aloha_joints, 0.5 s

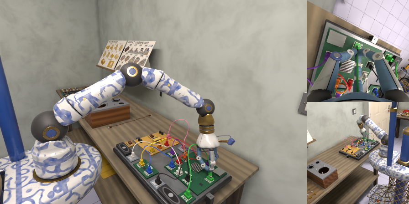R joints 6 56 -33 71 11 56 153, 566 -311 101, -9 -30 -95, -99 9 7, 1, tips 0 -11 148, 6 4 146, -6 4 146. Torso joints 563. Base. Camera 17 -637 588, 57 75 -33, 80 -60 2
[0.107, 0.981, -0.573, 1.234, 0.184, 0.971, 2.677, 0.01, 0.000, -0.011, 0.148, 0.006, 0.004, 0.146, -0.006, 0.004, 0.146, 0.563, 0.000, 0.000, 0.000]

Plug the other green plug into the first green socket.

[0.105, 0.983, -0.572, 1.240, 0.185, 0.964, 2.679, 0.00, 0.000, -0.008, 0.147, 0.006, 0.003, 0.145, -0.006, 0.003, 0.145, 0.563, 0.000, 0.000, 0.000]
